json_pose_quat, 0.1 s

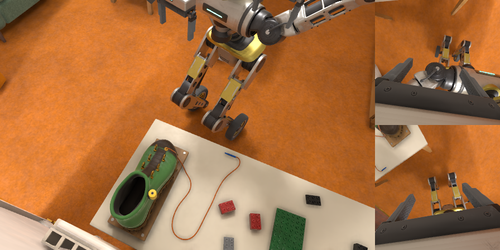R 339 13 337, 0 0 -100, 0 -100 0, 110. L 150 234 395, 0 0 -100, 0 -100 0, 110. Base. Camera 841 482 862, -41 -33 -85, -66 75 3
{"right": {"position": [0.339, 0.013, 0.337], "rotation": [0.001, -1.000, 0.000, -0.002], "gripper": 0.110}, "left": {"position": [0.150, 0.234, 0.395], "rotation": [0.000, -1.000, 0.000, -0.002], "gripper": 0.110}, "base": [0.000, 0.000, 0.000]}

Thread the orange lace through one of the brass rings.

{"right": {"position": [0.341, 0.014, 0.336], "rotation": [0.001, -1.000, 0.000, 0.000]}, "left": {"position": [0.152, 0.234, 0.395], "rotation": [0.000, -1.000, 0.000, 0.000]}, "base": [0.036, 0.001, 0.067]}
